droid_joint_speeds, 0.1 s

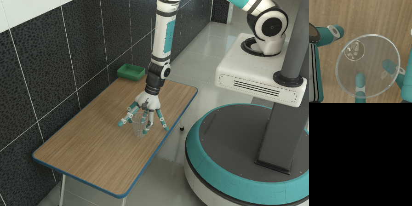R joints -26 49 124 127 21 -60, 437 263 368, 16 39 -91, 78 -61 -13, 79, tips 0 -51 147, 111 -36 131, 27 37 147, -27 37 147, -110 -36 132. Torso joints 328. Camera -53 1093 1200, 36 -71 -60, -89 -45 0

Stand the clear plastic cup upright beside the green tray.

[0.00, 0.00, 0.00, 0.00, 0.00, 0.00, 0.63, 0.000, 0.035, 0.001, 0.000, 0.000, 0.000, -0.020, -0.027, 0.000, 0.020, -0.027, 0.000, 0.000, 0.000, 0.000, 0.000]
